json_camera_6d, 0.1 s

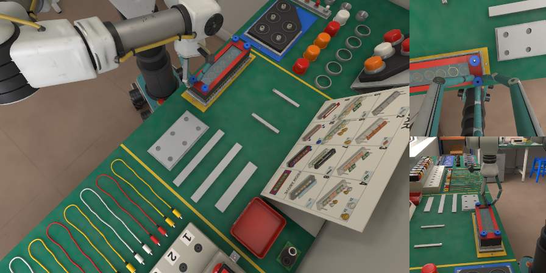R -38 -192 740, 1 36 93, -98 19 -6, 19, tips 0 -16 199, 13 8 199, -14 8 199. Base. Camera 1483, -1 -36 -93
{"arm": {"position": [-0.038, -0.192, 0.740], "rotation": [0.197, 0.914, -0.355, -0.980, 0.187, -0.061], "gripper": 0.019, "thumb": [0.000, -0.016, 0.199], "index": [0.013, 0.008, 0.199], "middle": [-0.014, 0.008, 0.199]}, "base": [0.000, 0.000, 0.000]}

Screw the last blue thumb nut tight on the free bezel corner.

{"arm": {"position": [-0.038, -0.193, 0.739], "rotation": [0.162, 0.920, -0.356, -0.987, 0.155, -0.048], "gripper": 0.004, "thumb": [0.000, -0.002, 0.195], "index": [-0.001, -0.001, 0.193], "middle": [0.002, -0.001, 0.193]}, "base": [0.000, 0.000, 0.000]}
